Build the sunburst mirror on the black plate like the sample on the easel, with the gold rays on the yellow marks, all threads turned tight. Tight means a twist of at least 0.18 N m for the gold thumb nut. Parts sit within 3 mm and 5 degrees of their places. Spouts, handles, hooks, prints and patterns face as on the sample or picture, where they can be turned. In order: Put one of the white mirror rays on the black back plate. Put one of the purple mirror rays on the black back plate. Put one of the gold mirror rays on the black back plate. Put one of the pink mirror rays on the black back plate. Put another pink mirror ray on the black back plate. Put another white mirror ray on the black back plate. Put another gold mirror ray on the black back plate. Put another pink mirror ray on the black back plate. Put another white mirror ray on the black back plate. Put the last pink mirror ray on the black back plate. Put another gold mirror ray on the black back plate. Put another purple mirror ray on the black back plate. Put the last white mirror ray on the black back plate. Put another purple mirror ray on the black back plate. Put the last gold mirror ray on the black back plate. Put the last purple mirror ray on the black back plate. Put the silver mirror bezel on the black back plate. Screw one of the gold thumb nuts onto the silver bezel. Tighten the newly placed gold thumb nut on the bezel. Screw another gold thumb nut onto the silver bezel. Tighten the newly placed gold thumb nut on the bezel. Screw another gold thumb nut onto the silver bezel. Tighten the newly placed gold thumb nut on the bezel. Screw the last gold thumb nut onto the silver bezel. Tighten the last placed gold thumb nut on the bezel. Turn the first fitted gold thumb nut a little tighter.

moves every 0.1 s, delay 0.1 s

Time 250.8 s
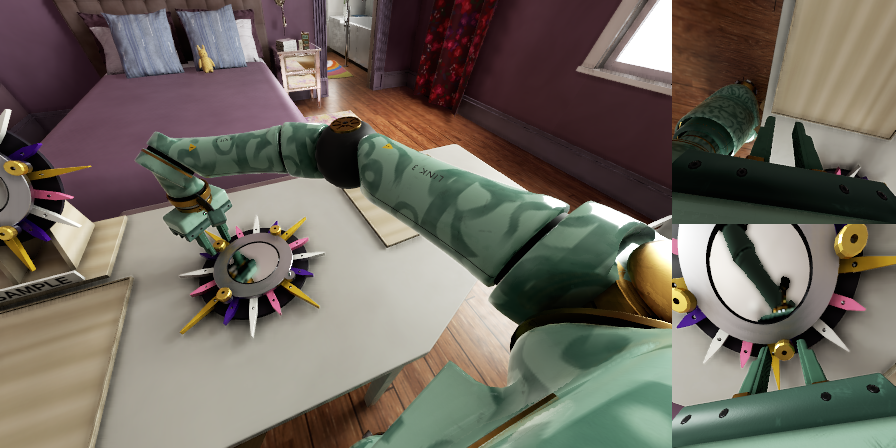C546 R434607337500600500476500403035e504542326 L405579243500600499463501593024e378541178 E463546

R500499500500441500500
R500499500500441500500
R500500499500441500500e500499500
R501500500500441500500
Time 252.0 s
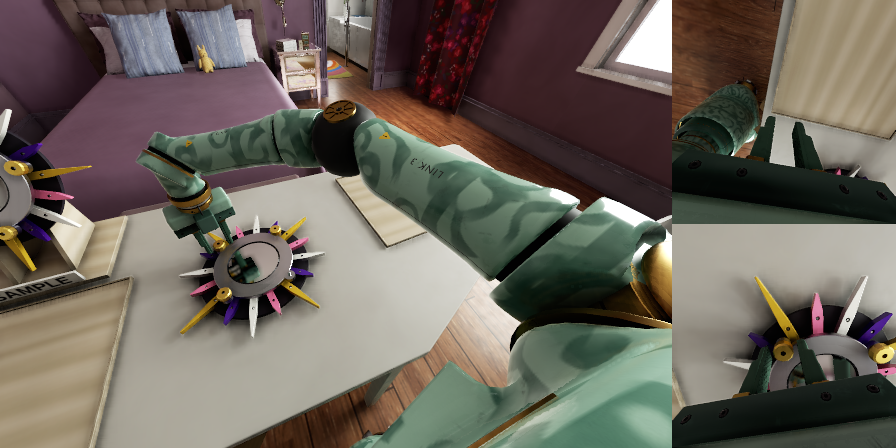C546 R433607338500600500569500573025e504537325 L405579243500600499463501593024e378541178 E463546

R501500500
hold
R501500500500512500500
R501500500500535500490
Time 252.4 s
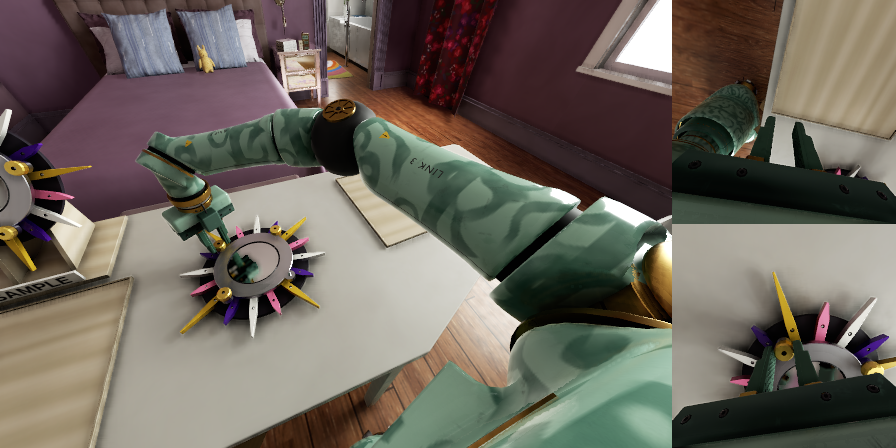C546 R433607338500600500569500572025e504537325 L405579243500600499463501593024e378541178 E463546

R501500500500553500500
R501500500500558501500
R501500500500559501500e502507502
R501500500500559501500
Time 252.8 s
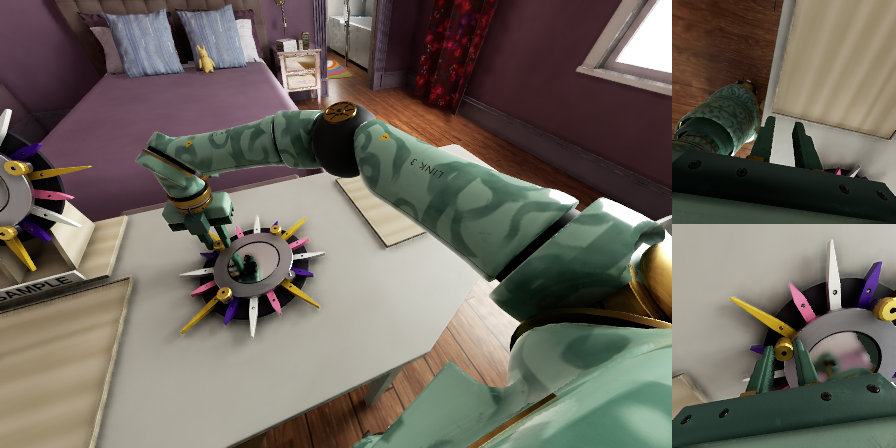C546 R434607338500600500600500497024e504539326 L405579243500600499463501593024e378541178 E463546

R500500500500559501500
R500500500500559501500
R500500500501559501500
R500500500501560501500
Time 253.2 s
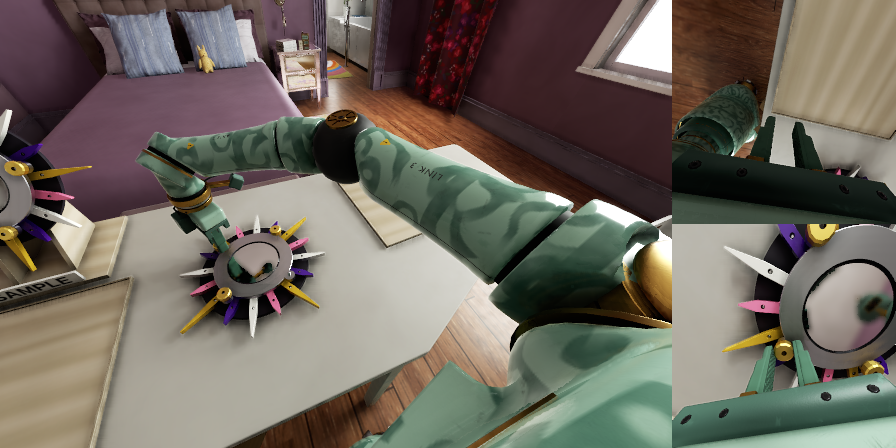C546 R433607338500600500560500420024e504540326 L405579243500600499463501593024e378541178 E463546

R500500500501560501500
R500500500501559501500
R500500500501559501500
R500500500501559501500
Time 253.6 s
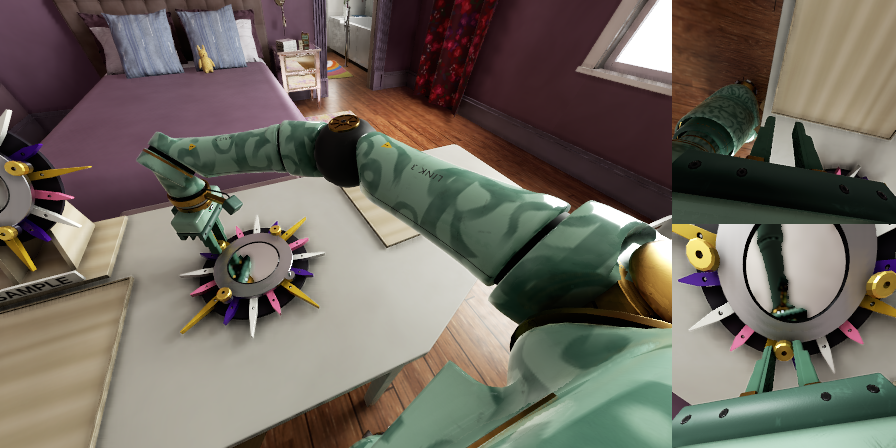C546 R434607338500600499475499403024e504542326 L405579243500600499463501593024e378541178 E463546

R500500500501559501500e502509502
R500500500501559500500
R500500500501559500500
R500500500501559500500
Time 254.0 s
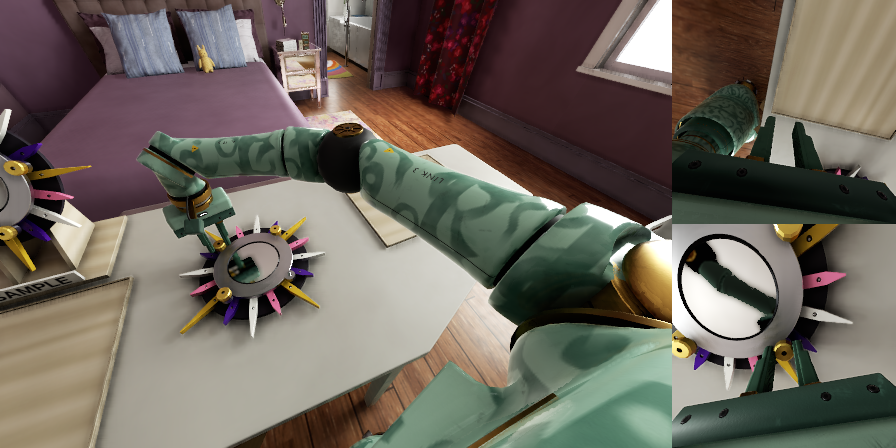C546 R434607337500600499409499459024e505545326 L405579243500600499463501593024e378541178 E463546

R500499501501559500500
R500499501501559500500
R500499501501559500500
R500499500501559500500
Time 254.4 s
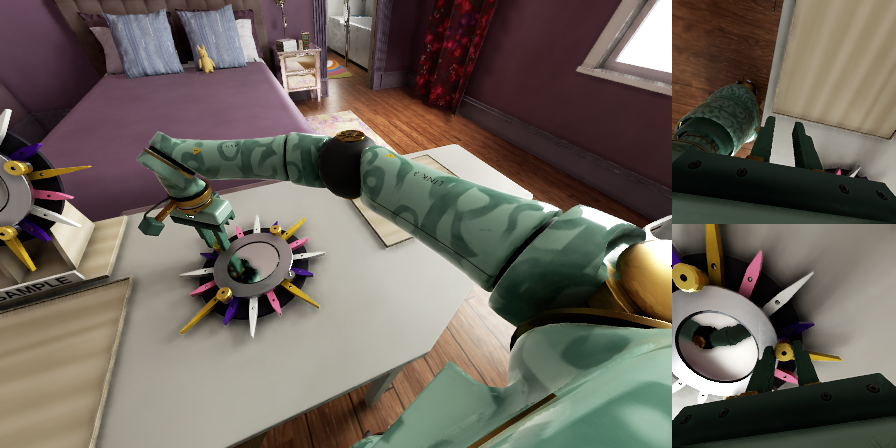C546 R434607337499600500411500546024e505548326 L405579243500600499463501593024e378541178 E463546

R500499500501559500500
R500499500501560500500
R500499500500559500500e499511497
R500499500500559500500
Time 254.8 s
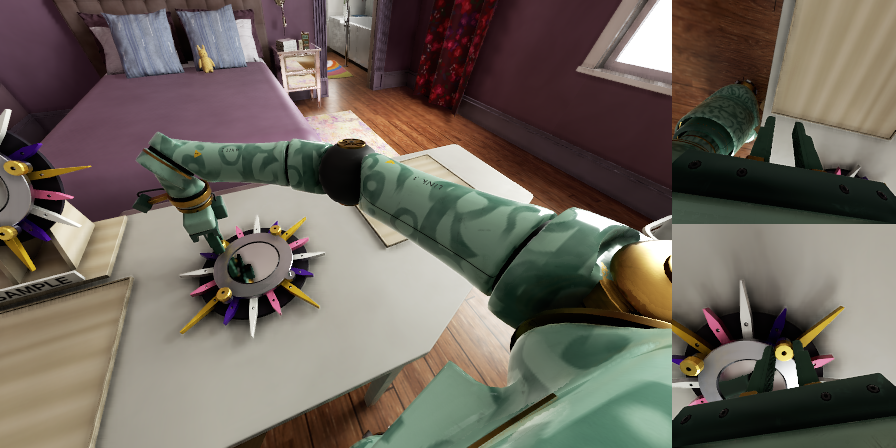C546 R434607337500600500480500598024e505551325 L405579243500600499463501593024e378541178 E463546

R500499500500554500500
R500499500500542500500
R500499500500533501500
R500499500501531501500e499510497
